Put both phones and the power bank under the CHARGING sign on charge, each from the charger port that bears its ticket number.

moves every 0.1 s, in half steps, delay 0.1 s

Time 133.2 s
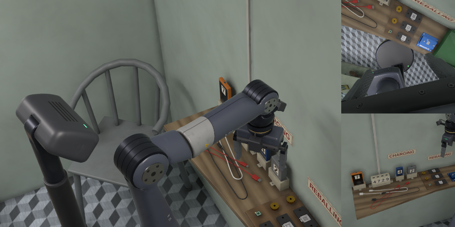C542 R529786507500600500589500454110e459724460

hold
B502503500
B509509500
B518519500
B526528500
B532536500
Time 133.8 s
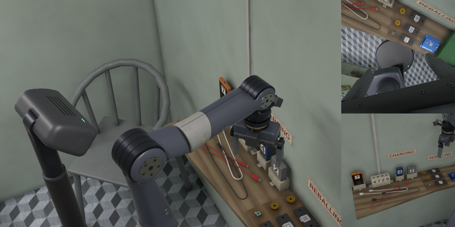C542 R526786516500600501589500454110e455724469

B537541500
B541544500
B542546500
B542546500
B541545500
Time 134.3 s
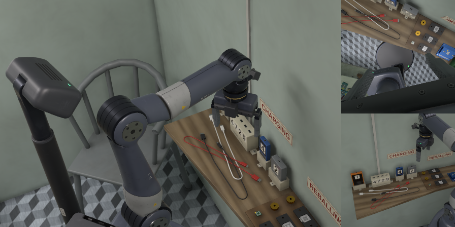C542 R514786547500600500589500454110e444724500

B536539500
B531534500
B524526500
B516517500
B507508500
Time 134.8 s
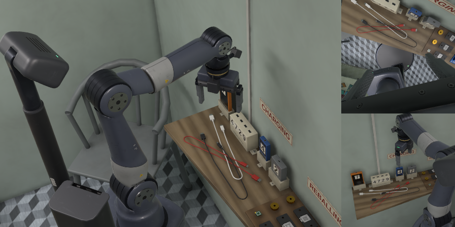C542 R506786569500600500589500454110e436724521

hold
hold
hold
hold
R500500500
